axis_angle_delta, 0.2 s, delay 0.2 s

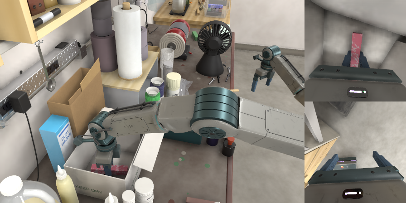R 724 -239 854, 0 0 -100, 0 -100 0, 110. L 568 743 921, 0 0 -100, 83 -56 0, 24. Camera 0 899 1656, 69 -40 -61, -50 -86 0

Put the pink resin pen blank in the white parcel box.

right position: 0.0 0.0 0.0
left position: 0.0 0.1 -0.2; rotation: -0.93 0.33 -0.13 0.1; gripper: 4.1
